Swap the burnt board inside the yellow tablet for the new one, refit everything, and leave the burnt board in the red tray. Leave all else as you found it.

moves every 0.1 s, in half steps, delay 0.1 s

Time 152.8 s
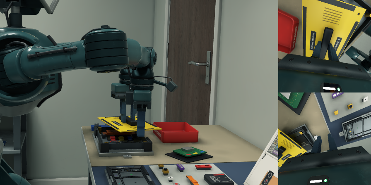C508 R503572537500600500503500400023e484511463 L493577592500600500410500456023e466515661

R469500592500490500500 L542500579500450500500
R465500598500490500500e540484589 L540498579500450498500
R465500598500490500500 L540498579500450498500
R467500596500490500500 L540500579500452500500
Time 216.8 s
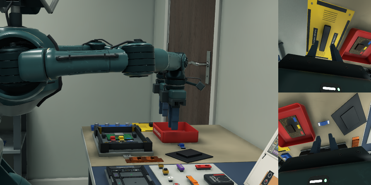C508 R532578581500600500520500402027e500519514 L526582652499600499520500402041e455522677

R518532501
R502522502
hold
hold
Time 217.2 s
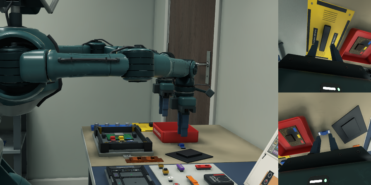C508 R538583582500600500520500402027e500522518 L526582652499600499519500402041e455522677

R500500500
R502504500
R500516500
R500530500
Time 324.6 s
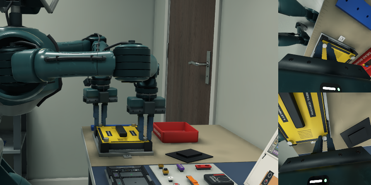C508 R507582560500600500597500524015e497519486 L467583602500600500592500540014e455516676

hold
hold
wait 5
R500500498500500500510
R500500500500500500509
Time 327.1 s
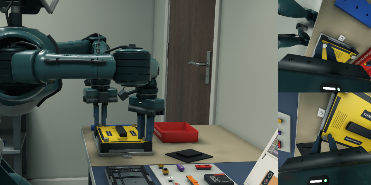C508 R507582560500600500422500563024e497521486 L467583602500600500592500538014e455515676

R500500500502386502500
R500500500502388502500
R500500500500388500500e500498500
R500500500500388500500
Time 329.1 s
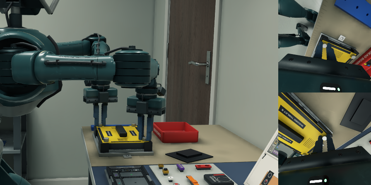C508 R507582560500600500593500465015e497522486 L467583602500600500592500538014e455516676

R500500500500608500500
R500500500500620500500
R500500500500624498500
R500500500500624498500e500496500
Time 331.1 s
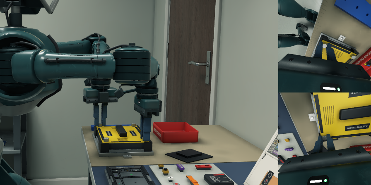C508 R507582560500600500481500598015e497520486 L467583602500600500592500538014e455516676

R500500500500624498500
R500500500498624498500
R500500500498624500500
R500500500500622500500
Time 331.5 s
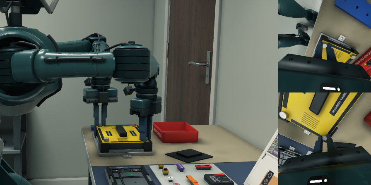C508 R507582560500600500563500577015e497519486 L467583602500600500592500538014e455515676

R500500500500596500500
R500500500500550500500
R500500500500516500500
hold
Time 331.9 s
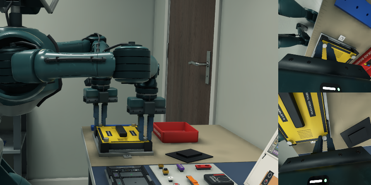C508 R507582560500600500597500524014e497519486 L467583602500600500592500538014e455515676

hold
R500500500500500500510 L500500500500500500510
R500500500500500500509 L500500500500500500509
hold
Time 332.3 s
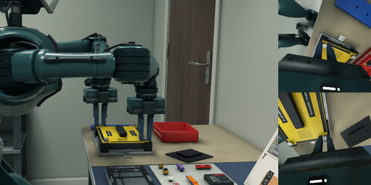C508 R507582560500600500597500523017e497519486 L467583602500600500592500538019e455515676

hold
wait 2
R500490500 L500492500500498500500
R500474500 L500474500500496500500
R502454498500488500500 L502452502500478500500
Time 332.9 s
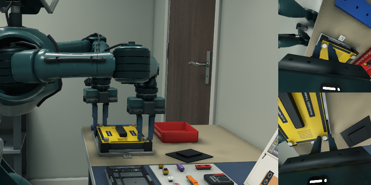C508 R507582560500600500597500523023e497519486 L467583602500600500592500539023e455515676

R500440494500472500500 L504436506500448500500
R503432480500456500540 L513428519500422500540e475456510
R503432456500446502540 L523432538500408500540e460458523
R507446434500442502540 L536450555500402500540e454476531
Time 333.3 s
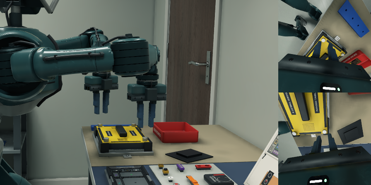C508 R507570558500600500592499540024e496514484 L469571604500600500575500567024e452509677

R508472418500442500537e467492429 L545476569500400500536e454496533
R510492417498448500500 L550494578500400500500e455504533
R508500424498454500500 L552500580500402500500e460508529
R506502440500464500500 L549500574500410498500e468506520
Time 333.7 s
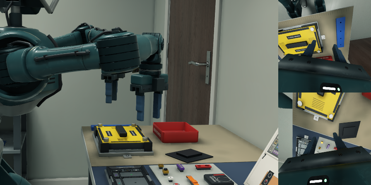C508 R509563542500600500569500573060e489512470 L478564617500600499512501599060e442506684

R505502456500472500500 L543500565502420498500
R504500472500482500500 L534500553502436500500
R501500488 L525502538500452500500
L516502523500470500500
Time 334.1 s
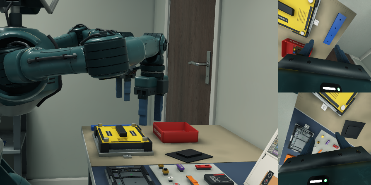C508 R510563533500600501552499586070e484514462 L487564631500600500455500589069e436507688

L507500511
hold
hold
L489504485500498500500
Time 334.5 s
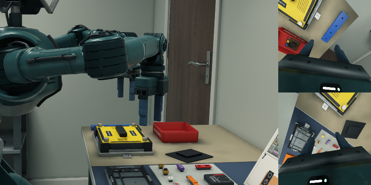C508 R510563532500600500551499586070e484514462 L489564634500600500443500582069e436508688

L478508468500496500500
L469512452500494498500
L462516441500492498460e519488485
L455518431500490500460
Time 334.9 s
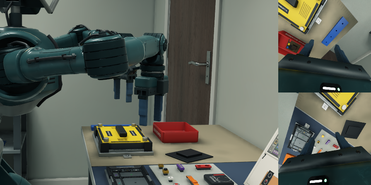C508 R510563532500600500551499586070e484514462 L485565628500600500441500581069e437508687

L449520424500488500460
L448522420500488500465
L450522422500488500500
L457522433500490500500
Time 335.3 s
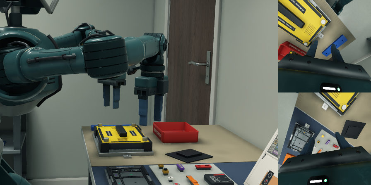C508 R510563532500600500551500586070e484514462 L475570613500600500435500576040e445505682

L464524447500492500500
L478528468498494500500
L493530489
L500520500e502502498
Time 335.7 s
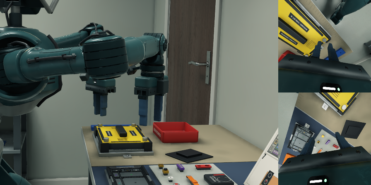C508 R510563532500600500551499586070e484514462 L467575602501600500431500572023e453505675

Le500496498
hold
hold
L502508502
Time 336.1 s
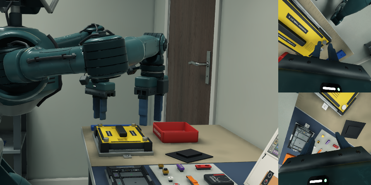C508 R510563532500600500551499586070e484514462 L467577602500600500430500572023e454506675

L502516502
L502520502
L500518500
L500516500
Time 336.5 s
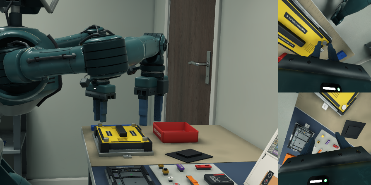C508 R510563532500600500551499586070e484514462 L467580602500600500430500572023e454507675

L500514500
L500510500
L500508500
hold
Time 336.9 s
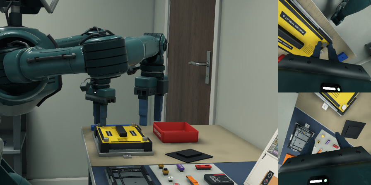C508 R510563532500600500551499586070e484514462 L467583602500600500430500572023e455509675

hold
hold
L500500500500500500477
hold
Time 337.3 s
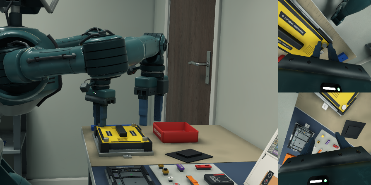C508 R510563532500600500551499586070e484514462 L467583602500600500430500572023e455510675

hold
hold
L500500500502520500500
L500500500502558500500
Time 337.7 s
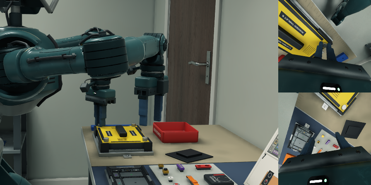C508 R510563532500600500551499586070e484514462 L468583602500600500431500572014e455510675

L500500500500586502500
L500500500500596502500e498498502
L500500500500482500500
hold
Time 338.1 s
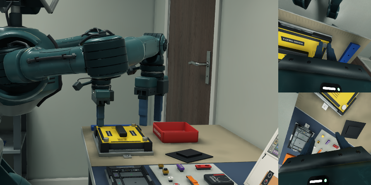C508 R510563532500600500551500586070e484514462 L468583602500600499477501597014e455510675

hold
hold
hold
L500500500500498500510
L500500500500498500509
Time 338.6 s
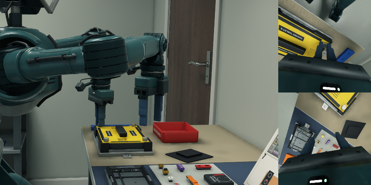C508 R510563532500600500551499586070e484514462 L467583602500600500452500588014e455510674

hold
hold
L500496500
L500478500500498500500
